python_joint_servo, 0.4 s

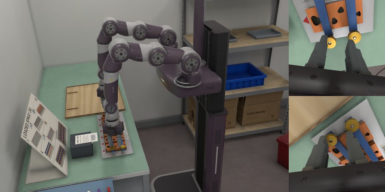R joints 2 73 -9 109 1 8 -67, 439 -199 74, -1 0 -100, -90 44 1, 36. L joints 0 72 -8 109 -2 7 69, 440 193 75, 0 0 -100, -92 38 0, 36. Torso joints 851. Base. Camera 499 1472 1031, -15 -86 -48, -98 20 -5
right.servo_j([0.028, 1.266, -0.158, 1.902, 0.016, 0.138, -1.163])
right.gripper.move(0.036)
left.servo_j([0.009, 1.256, -0.147, 1.909, -0.037, 0.119, 1.205])
left.gripper.move(0.036)
torso.move(0.851)
base.move(0.000, 0.000, 0.000)

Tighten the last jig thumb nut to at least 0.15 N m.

right.servo_j([0.027, 1.261, -0.135, 1.859, 0.010, 0.164, -1.953])
left.servo_j([0.010, 1.250, -0.125, 1.867, -0.019, 0.143, 1.976])
